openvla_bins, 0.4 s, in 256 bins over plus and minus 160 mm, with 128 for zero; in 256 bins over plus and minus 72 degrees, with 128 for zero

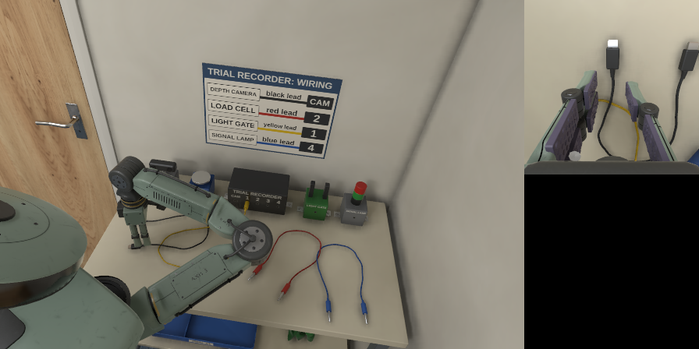R -356 181 1084, -6 75 66, -16 -66 73, 33. Base. Camera 933, 7 -75 -66

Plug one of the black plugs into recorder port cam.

115 146 142 128 127 128 54 128 128 128
